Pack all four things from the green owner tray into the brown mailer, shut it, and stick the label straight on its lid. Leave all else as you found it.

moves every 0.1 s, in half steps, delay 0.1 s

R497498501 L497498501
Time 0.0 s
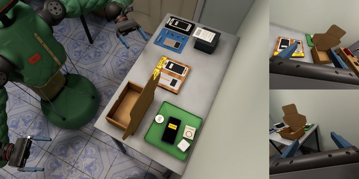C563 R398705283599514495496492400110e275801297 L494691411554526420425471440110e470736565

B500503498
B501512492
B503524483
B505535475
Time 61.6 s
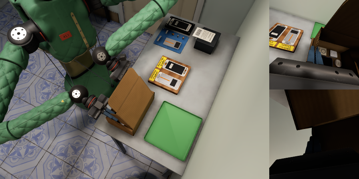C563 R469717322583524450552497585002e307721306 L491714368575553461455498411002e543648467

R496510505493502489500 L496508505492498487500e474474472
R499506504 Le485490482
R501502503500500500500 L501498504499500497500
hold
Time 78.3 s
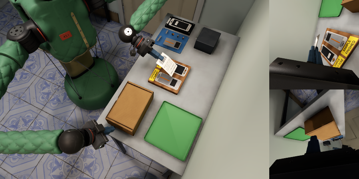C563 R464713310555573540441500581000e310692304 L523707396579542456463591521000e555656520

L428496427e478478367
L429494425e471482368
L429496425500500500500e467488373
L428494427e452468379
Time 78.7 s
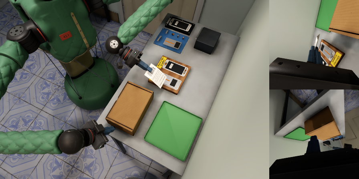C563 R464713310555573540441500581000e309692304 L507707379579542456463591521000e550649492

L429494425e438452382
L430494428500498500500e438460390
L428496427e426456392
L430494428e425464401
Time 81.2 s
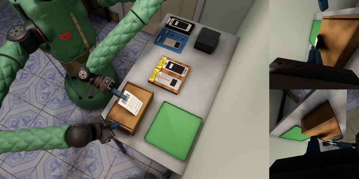C563 R471715318554574540441500580000e316692303 L477712346580542458462591519000e520633443

R550512556500498500500e553506494 L488530510
R552514557e557502495 L491526507
R551514559e561502496 L494520506
R548512556e558504498 L496512505
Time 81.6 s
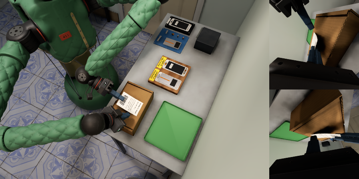C563 R482719330554574541440500580000e327691302 L474719348580542458462591519000e518635439

R539512546
R531514537498498499500
R516514521 L499498502
R505510508
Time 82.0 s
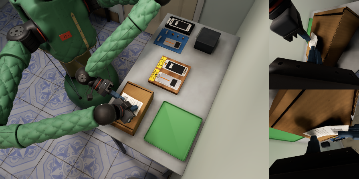C563 R490723339554574541439500580000e336691302 L474721348580542458462591519000e518636438

R499506502
hold
hold
L499496504500500500513
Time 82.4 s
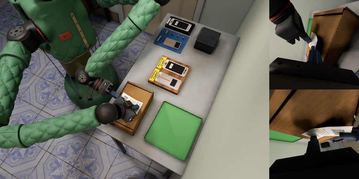C563 R491724340554574541439501579000e337692301 L474721348580542458462591520000e518636438

hold
hold
hold
L496496505
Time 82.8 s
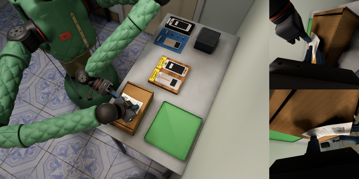C563 R491724340554574541439501579000e337692301 L473721348580542458463591520013e518636438

L491492507
R501496503 L480486514e484488492
R501488503 L467480520e463462491
R481484512 L452478527500500500537e453456487
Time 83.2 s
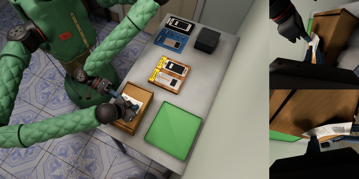C563 R491724340554574541439500579000e337692302 L471719350580542458462591520013e516634438

R449486528 L436480536e436446483
R444496531 L427484542e424442481
R470504517 L420484545e407432481
R495512507 L428488540e421452482
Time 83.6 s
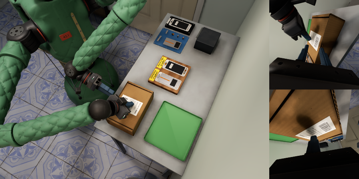C563 R483722344554574541439501579000e330691302 L458716356580542458463591520049e502621435

R503512503 L449494530e445472487
R506508502 L472496520e463482491
R503502503500500500500 L488494510e481492493
R501496503
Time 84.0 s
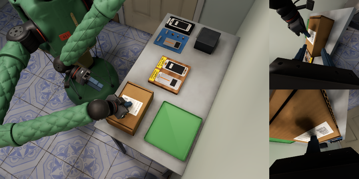C563 R483724345554574541439500579000e330692302 L446714363580542458463591520050e487610433

R501488503
R483484511
R451486529e461498503
R444496531e450498503
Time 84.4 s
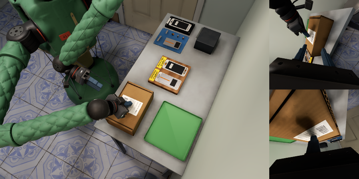C563 R480723346554574541439500579000e325691302 L446714363580542458462591520050e486610433

R468504518e474510501
R495510507e498512499
R505512504e507512498
R503506503
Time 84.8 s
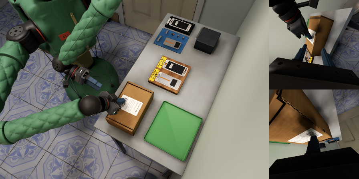C563 R474724349554573541439501579000e322691302 L446714363580542458463591520050e487611434

hold
hold
hold
hold
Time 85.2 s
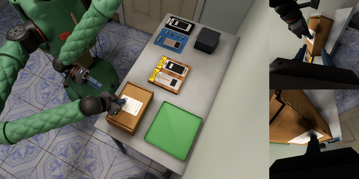C563 R474725349554573541439501579000e322692302 L446714363580542458463591520050e486610433

R497486501
R494470498500500500540
R484454486500500500540
R472446473499500502540
R458448457500500500540e459492507
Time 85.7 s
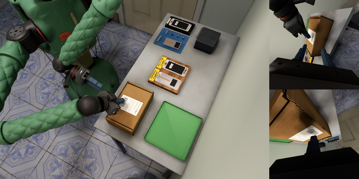C563 R473720347554573541439500579001e320690302 L446714363580542458462591520050e486610433

R447454447500500500527e448496509
R441460440e445502510
R445460442e450506509
R455468454e463504508
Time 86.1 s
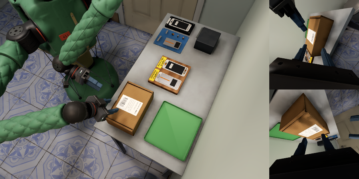C563 R460709334554573541439500580050e306688305 L446714363580542458463591520050e487610434

R472478471
R486488486
hold
hold
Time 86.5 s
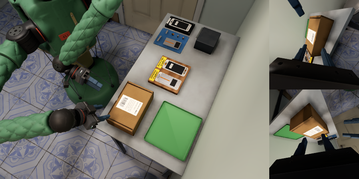C563 R455705328554573541439500579050e302688306 L446714363580542458462591520050e487610434

hold
hold
hold
hold
